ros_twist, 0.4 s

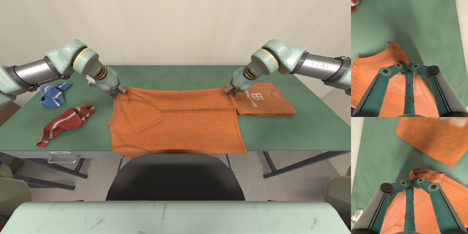R 566 -275 963, 50 1 -87, -87 -1 -50, 3, tips 0 -6 146, 8 7 146, -10 7 143. L 564 278 963, 50 0 -87, 87 0 50, 3, tips 0 6 146, 4 -10 145, -10 -6 141. Base. Head 0 52. Camera 101 0 1334, 61 0 -79, 0 -100 0

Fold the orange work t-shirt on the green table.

right_twist: {linear: {x: 0.119, y: 0.000, z: -0.076}, angular: {x: 0.00, y: -0.03, z: 0.00}}
right_gripper: {position: 0.036}
right_thumb: {thumb_x: 0.000, thumb_y: 0.000, thumb_z: 0.000}
right_index: {index_x: 0.000, index_y: 0.000, index_z: 0.000}
right_middle: {middle_x: 0.000, middle_y: 0.000, middle_z: 0.000}
left_twist: {linear: {x: 0.122, y: 0.001, z: -0.074}, angular: {x: 0.00, y: -0.06, z: 0.00}}
left_gripper: {position: 0.033}
left_thumb: {thumb_x: 0.000, thumb_y: 0.000, thumb_z: 0.000}
left_index: {index_x: 0.000, index_y: 0.000, index_z: 0.000}
left_middle: {middle_x: 0.000, middle_y: 0.000, middle_z: 0.000}
cmd_vel: {linear: {x: 0.000, y: 0.000}, angular: {z: 0.000}}
head: {pan: 0.00, tilt: 0.00}
